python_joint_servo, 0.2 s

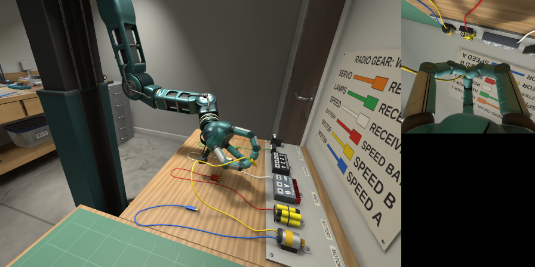R joints 12 5 85 -66 -65 -14, 542 -241 101, 80 -51 -32, 58 79 20, 3, tips 0 -12 137, 3 2 132, -12 7 137. Torso joints 776. Base. Camera 457 -636 353, -12 90 -42, 99 15 5
arm.servo_j([0.210, 0.084, 1.486, -1.147, -1.133, -0.242])
arm.gripper.move(0.003)
arm.move_thumb(0.000, -0.012, 0.137)
arm.move_index(0.003, 0.002, 0.132)
arm.move_middle(-0.012, 0.007, 0.137)
torso.move(0.776)
base.move(0.000, 0.000, 0.000)

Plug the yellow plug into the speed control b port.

arm.servo_j([0.302, 0.052, 1.456, -1.334, -0.802, -0.420])
arm.gripper.move(0.000)
arm.move_thumb(0.000, -0.002, 0.130)
arm.move_index(-0.001, -0.001, 0.128)
arm.move_middle(0.002, -0.001, 0.127)
